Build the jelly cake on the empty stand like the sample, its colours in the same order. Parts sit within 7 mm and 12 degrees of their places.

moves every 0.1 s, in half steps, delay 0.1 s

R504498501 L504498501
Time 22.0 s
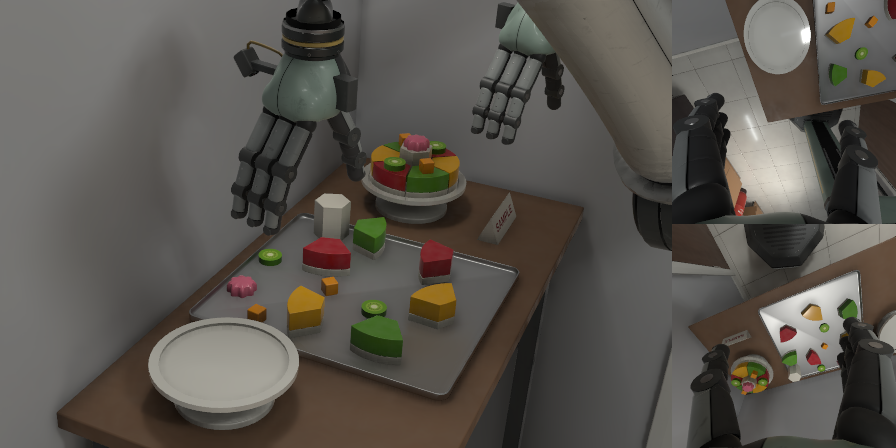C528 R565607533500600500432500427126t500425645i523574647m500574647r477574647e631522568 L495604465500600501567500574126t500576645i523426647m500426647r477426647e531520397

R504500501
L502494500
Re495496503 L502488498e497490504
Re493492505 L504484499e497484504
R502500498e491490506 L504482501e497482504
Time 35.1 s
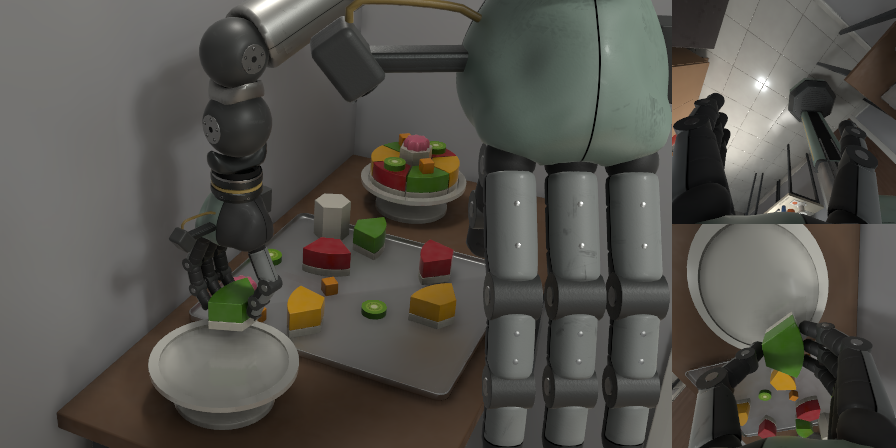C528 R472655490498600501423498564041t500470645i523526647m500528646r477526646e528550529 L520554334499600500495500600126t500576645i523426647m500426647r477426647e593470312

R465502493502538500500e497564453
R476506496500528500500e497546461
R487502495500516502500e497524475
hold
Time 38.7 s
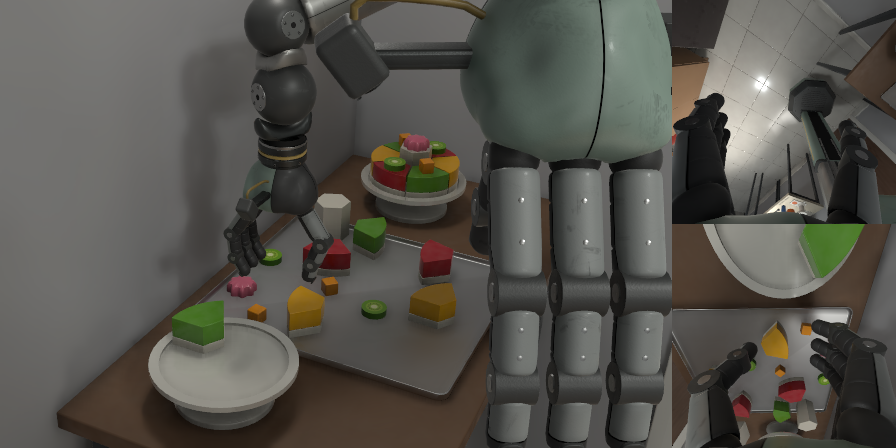C528 R489653509499600499406500534062t500459645i523539647m500539646r477539646e545556549 L520554334499600500495500600126t500576645i523426647m500426647r477426647e594470312

R530548524500482500500
R512534510
R504516503
R502506500500500500500
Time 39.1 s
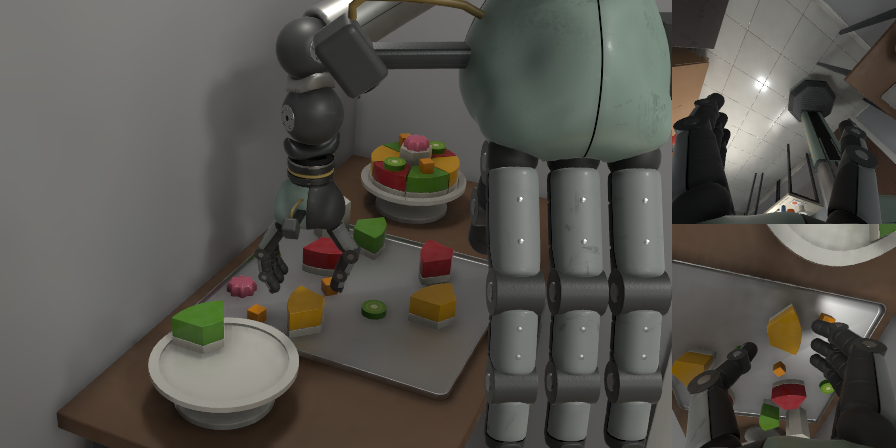C528 R496663515500600499402500519062t500459645i523539647m500539646r477539646e550558553 L520554334499600500495500600126t500576645i523426647m500426647r477426647e593470312

hold
hold
R502514498t500502500i500498500m500498500r500498500
R500530498502498500500t500505500i500495500m500495500r500495500
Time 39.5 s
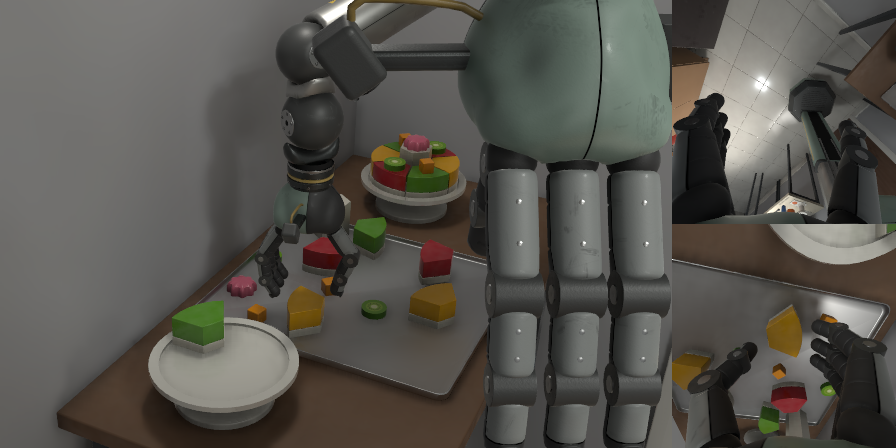C528 R496664515500600499402500519062t500459645i523539647m500539646r477539646e550559553 L520554334499600500495500600126t500576645i523426647m500426647r477426647e593470312

R500536500
R502532500t500505500i500495500m500495500r500495500
R502524500t500505500i500495500m500495500r500495500
R502514498t500505500i500495500m500495500r500495500
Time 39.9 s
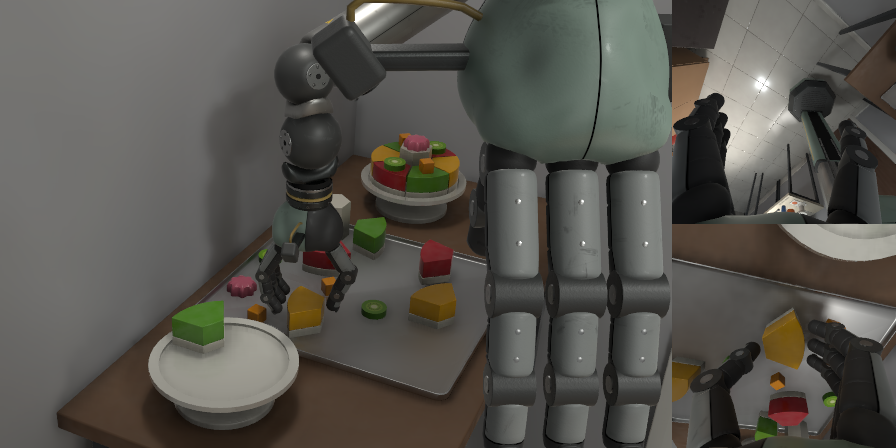C528 R495672515500600500402500518053t500464645i523534647m500534646r477534646e549563550 L520554334499600500495500600126t500576645i523426647m500426647r477426647e593470312

R502506498t500505500i500495500m500495500r500495500
Rt500505500i500495500m500495500r500495500
R502498500t500501500i500495500m500495500r500495500
Rt500499500i500495500m500501500r500495500
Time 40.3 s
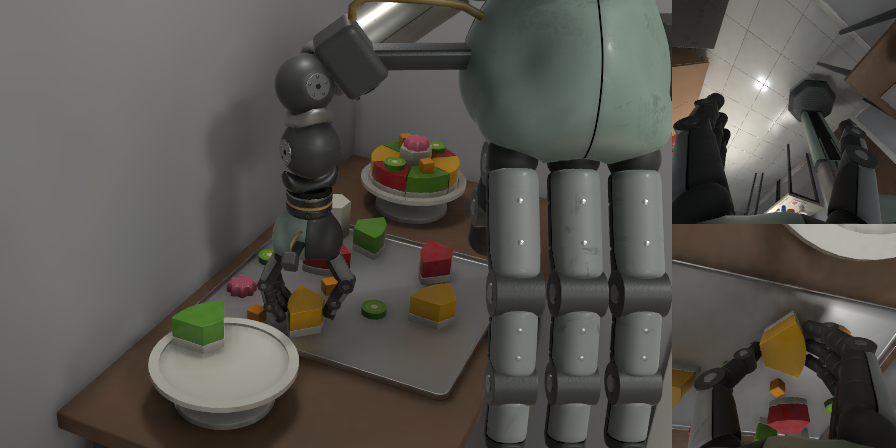C528 R495673515500600499402500518044t500468645i523529647m500530647r477528646e549563549 L520554334499600500495500600126t500576645i523426647m500426647r477426647e593470312

Ri500495500m500501500r500495500
Ri500495500r500501500
R502494500t500504500i500499500m500497500r500500499
R502488500t500506499
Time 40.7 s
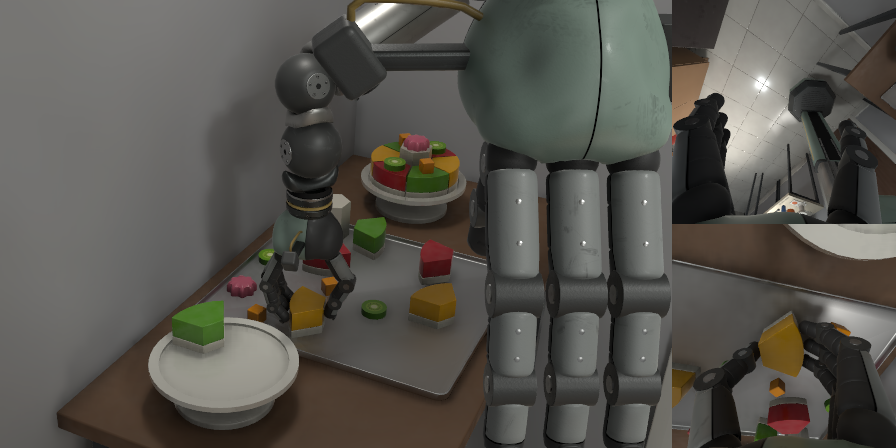C528 R495673515500600499402500518046t500466645i523525647m500530647r477526647e549563550 L520554334499600500495500600126t500576645i523426647m500426647r477426647e593470312

R500468498i500500499r500498499e497480506
R501444496i500498499r500498500
R490418488500498500500m500497499r500497500
R480406476500496500500
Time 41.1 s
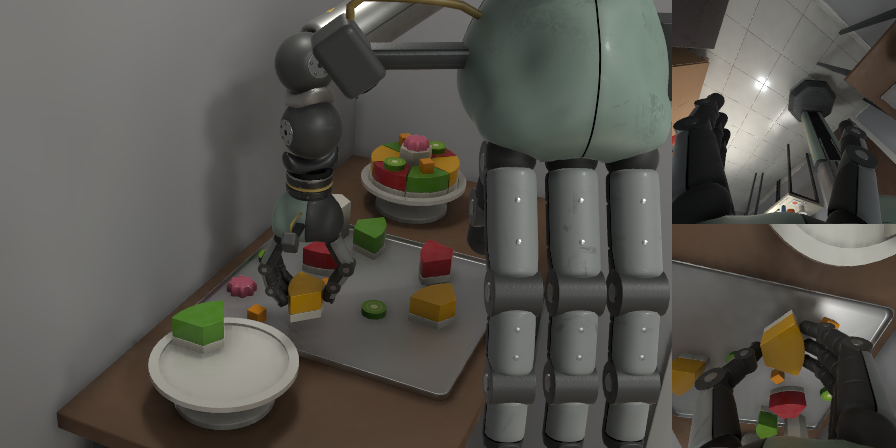C528 R495662514500600499402500518043t500468645i523526647m500529647r477526646e549558552 L520554334499600500495500600126t500576645i523426647m500426647r477426647e593470312

R456414453500492502500
R439442434500488502500e433472447
R426464419500484500500e419476424
R420480416502482502500e423490412
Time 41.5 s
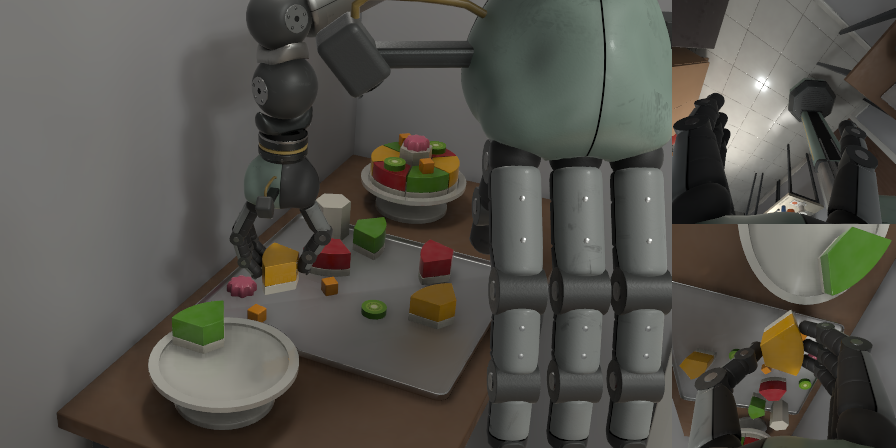C528 R482648501499600499400499509042t500468645i523525647m500528646r477525646e538552543 L520554334499600500495500600126t500576645i523426647m500426647r477426647e593470312

R421494414502482502500
R424496418500484502500
R429496424500486502500
R438498431499486504500
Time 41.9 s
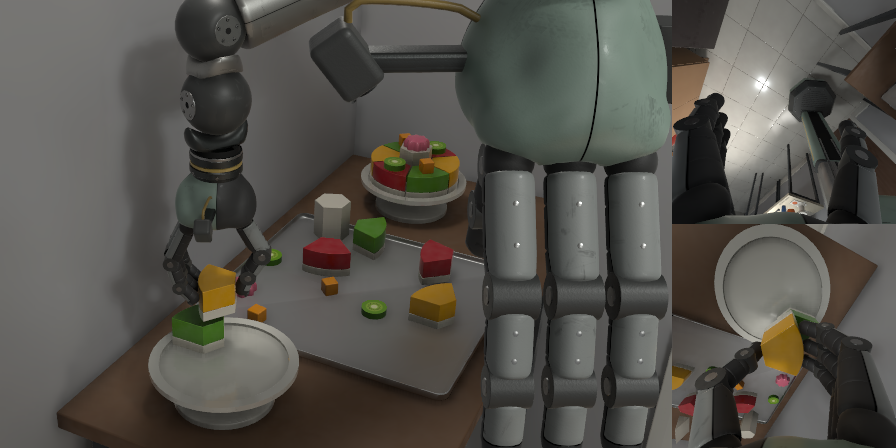C528 R467648485498600499400498498041t500469645i523525647m500528646r477525646e527552527 L520554334499600500495500600126t500576645i523426647m500426647r477426647e593470312

R455500449499490504500
R475502473502496502500
R490502488
hold
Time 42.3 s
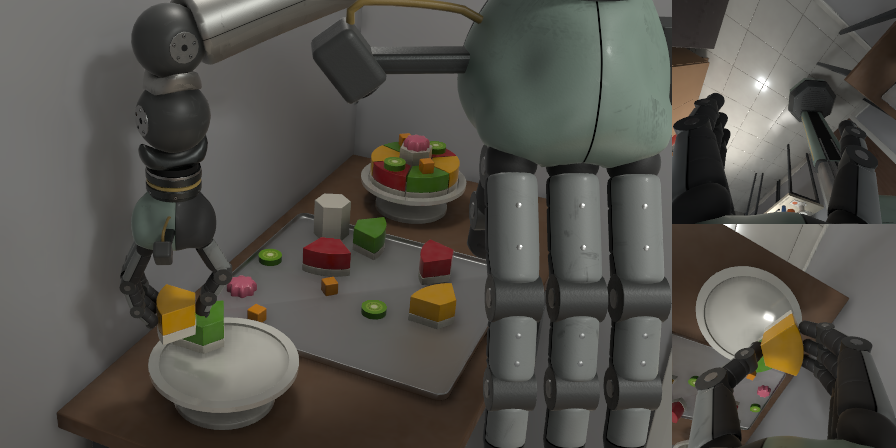C528 R458648475497600499400497492041t500469645i523525647m500528646r477525646e520552510 L520554334499600500495500600126t500576645i523426647m500426647r477426647e594470312

hold
hold
hold
hold
hold
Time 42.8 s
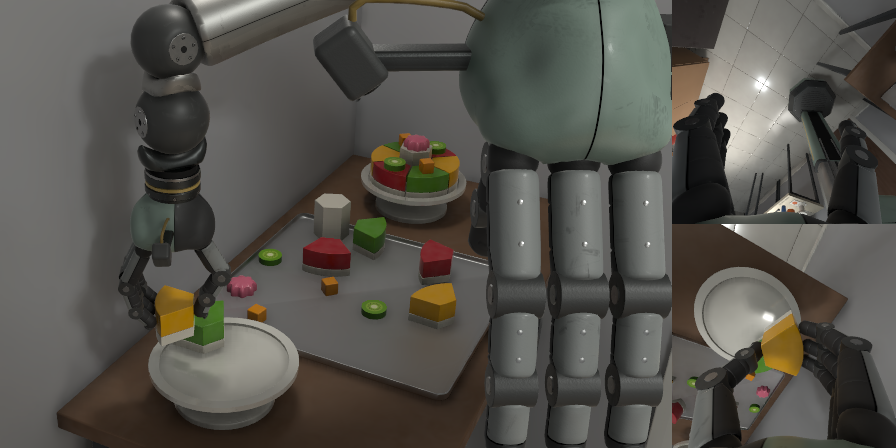C528 R458649475497600499400497492041t500469645i523525647m500528646r477525646e520553509 L520554334499600500495500600126t500576645i523426647m500426647r477426647e594470312

hold
R504498503
hold
hold
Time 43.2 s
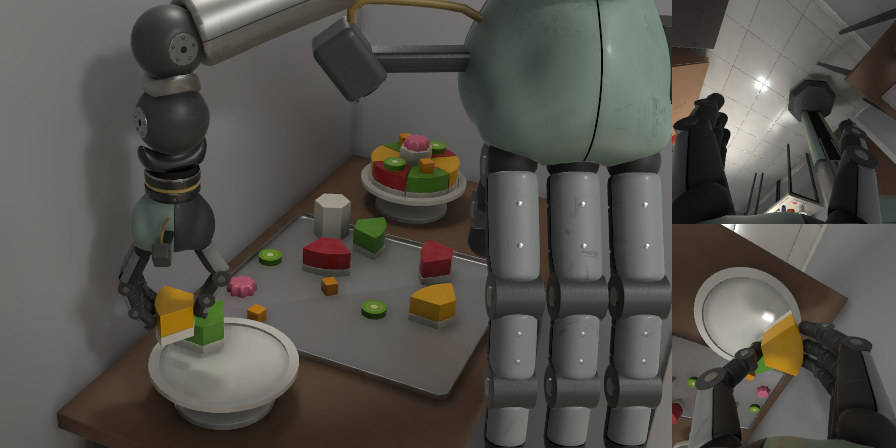C528 R458649475497600499400497492041t500469645i523525647m500528646r477525646e520553510 L520554334499600500495499600126t500576645i523426647m500426647r477426647e594470312

hold
R502500498504500501500
R504506499508500501500
R506522499
R506536501504500501500
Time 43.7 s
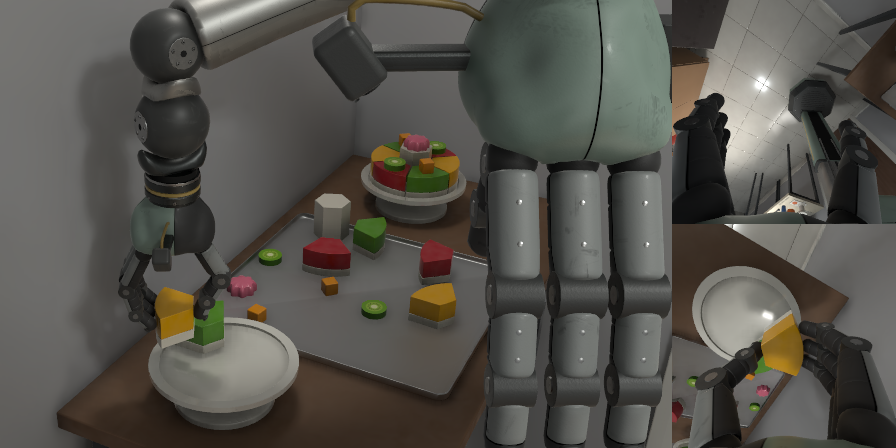C528 R458649475496600502400497492041t500469645i523525647m500528646r477525646e520553508 L520554334499600500495500600126t500576645i523426647m500426647r477426647e594470312

R508542501
R510540502
R508528501
R506514501
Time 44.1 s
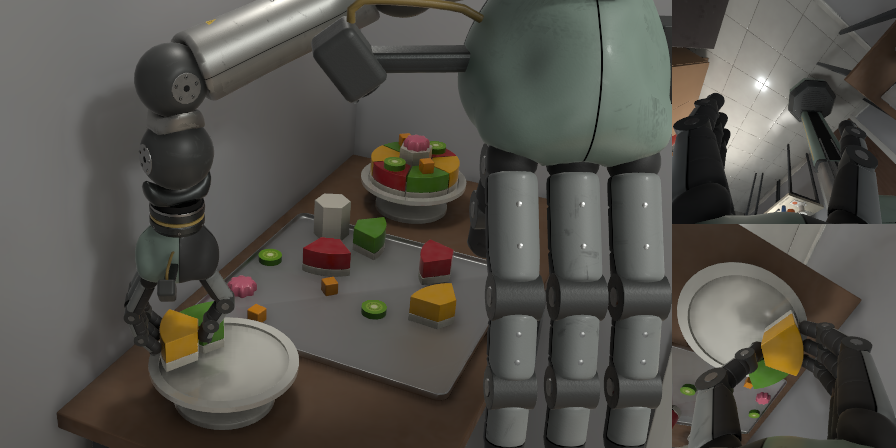C528 R459658475496600504400497492041t500469645i523525647m500528646r477525646e520558505 L520554334499600500495500600126t500576645i523426647m500426647r477426647e594470312

R504504501
R502500500
R502498500
hold
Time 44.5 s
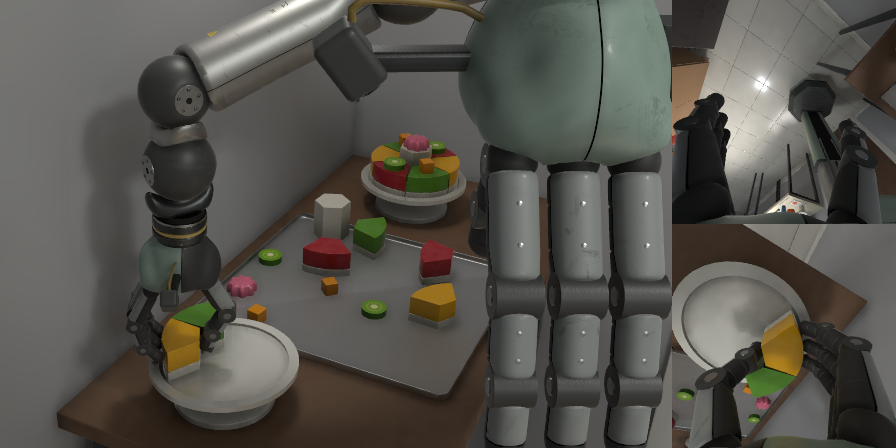C528 R459661475496600504400496492041t500469645i523525647m500528646r477525646e521559504 L520554334499600500495500600126t500576645i523426647m500426647r477426647e594470312

Rm500499500
R504498503t500501500i500499500r500499500
R504500501t500499500i500501500m500501500r500501500
hold
R502498500t500499500i500502500m500501500r500501500
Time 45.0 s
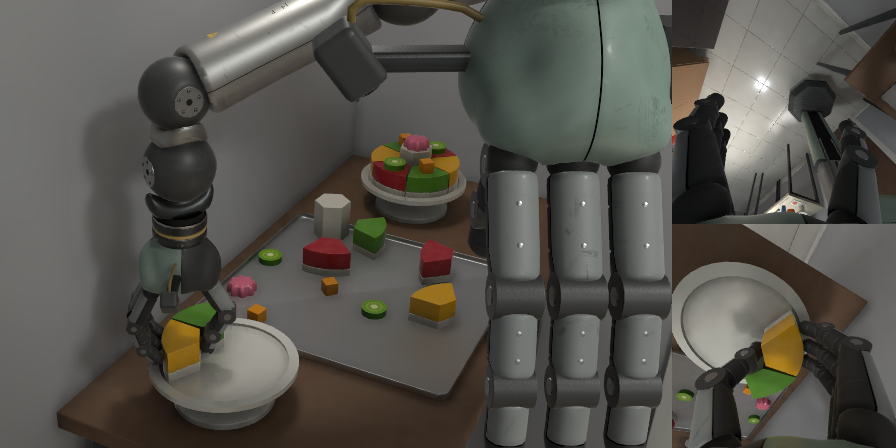C528 R459661475496600504400496492043t500468645i523526647m500529646r477526646e521559504 L520554334499600500495499600126t500576645i523426647m500426647r477426647e594470312

Rt500498500m500502500r500502500
Rt500496500i500503500m500503500r500503500
R504494503t500493500i500509500m500507500r500509500
R504488503t500491500i500512500m500509500r500512500
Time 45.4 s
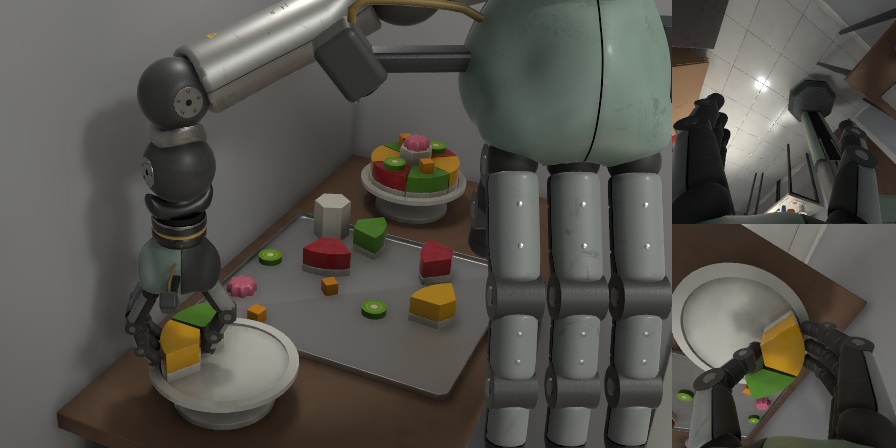C528 R459661475496600504400496492047t500466645i523528647m500531646r477528646e521559504 L520554334499600500495499600126t500576645i523426647m500426647r477426647e594470312

R502470502t500493500
R504454503t500496500
R512458510e499474524
R527476521500502500500
